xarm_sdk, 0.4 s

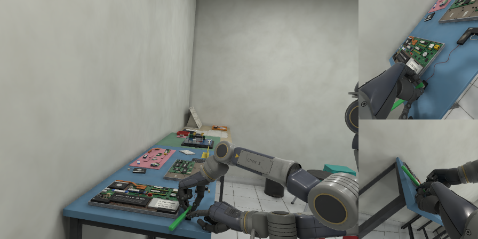R 507 -179 -13, 46 -44 -77, 78 -21 59, 0, tips 33 79 94, 29 109 122, 5 40 64, -10 37 59, -22 37 54. L 568 -234 26, 3 3 -100, -95 31 -2, 7, tips 14 -35 124, 20 -57 125, 4 -57 125, -10 -43 56, -22 -42 51. Base. Camera 487 540 404, 17 -98 -11, -98 -18 7
right.set_servo_cartesian([506.7, -179.5, -12.5, 142.8, 14.2, 64.3])
right.set_gripper_position(0)
right.move_thumb(32.7, 78.5, 94.0)
right.move_index(28.7, 109.5, 121.8)
right.move_middle(5.4, 40.2, 64.0)
right.move_ring(-10.1, 37.3, 58.9)
right.move_little(-22.2, 37.5, 54.4)
left.set_servo_cartesian([567.6, -234.2, 26.0, -179.0, 2.0, -108.3])
left.set_gripper_position(61)
left.move_thumb(14.1, -35.0, 124.3)
left.move_index(19.8, -57.0, 125.5)
left.move_middle(4.1, -56.7, 125.1)
left.move_ring(-10.1, -43.1, 55.9)
left.move_little(-22.1, -42.1, 50.7)
base.move(0.0, 0.0, 0.0)

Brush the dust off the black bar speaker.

right.set_servo_cartesian([506.1, -179.9, -21.2, 143.3, 14.9, 64.4])
right.move_thumb(34.6, 64.9, 105.6)
right.move_index(28.8, 109.7, 121.1)
right.move_middle(5.4, 40.2, 63.9)
right.move_ring(-10.4, 37.9, 59.5)
right.move_little(-21.6, 37.9, 54.2)
left.set_servo_cartesian([567.8, -211.8, 22.6, -179.1, 2.0, -108.4])
left.set_gripper_position(0)
left.move_thumb(19.1, -65.4, 111.0)
left.move_index(20.2, -39.3, 117.9)
left.move_middle(4.9, -43.7, 118.2)
left.move_ring(-10.2, -43.3, 55.8)
left.move_little(-21.5, -41.7, 51.0)
